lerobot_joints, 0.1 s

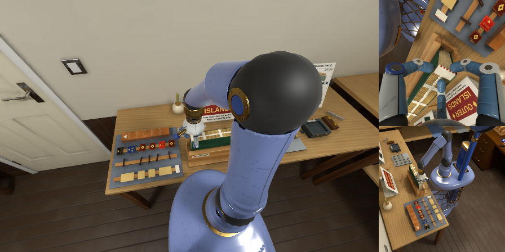R joints -18 6 -8 133 1 41 7, 363 58 1000, -1 0 -100, 100 4 -1, 37, tips 0 -27 132, 23 13 132, -23 13 132. Torso joints 581. Base. Head -10 54. Camera 12 138 1596, 58 -10 -81, -18 -98 0
{"j1.pos": -18.3, "j2.pos": 6.1, "j3.pos": -7.9, "j4.pos": 133.2, "j5.pos": 1.3, "j6.pos": 41.1, "j7.pos": 7.5, "grip.pos": 26, "thumb_x.pos": 0.0, "thumb_y.pos": -26.8, "thumb_z.pos": 132.1, "index_x.pos": 23.0, "index_y.pos": 13.0, "index_z.pos": 132.3, "middle_x.pos": -23.0, "middle_y.pos": 13.0, "middle_z.pos": 131.9, "t1.pos": 581.4, "forward.pos": 0.0, "left.pos": 0.0, "turn_left.pos": 0.0, "pan.pos": -10.1, "tilt.pos": 53.9}

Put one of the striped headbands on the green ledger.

{"j1.pos": -18.4, "j2.pos": 5.5, "j3.pos": -7.9, "j4.pos": 132.9, "j5.pos": 1.1, "j6.pos": 42.0, "j7.pos": 7.6, "grip.pos": 26, "thumb_x.pos": 0.0, "thumb_y.pos": -26.0, "thumb_z.pos": 132.1, "index_x.pos": 22.7, "index_y.pos": 12.4, "index_z.pos": 132.2, "middle_x.pos": -23.6, "middle_y.pos": 13.2, "middle_z.pos": 132.8, "t1.pos": 581.5, "forward.pos": 0.1, "left.pos": 0.0, "turn_left.pos": 0.0, "pan.pos": -10.1, "tilt.pos": 53.9}
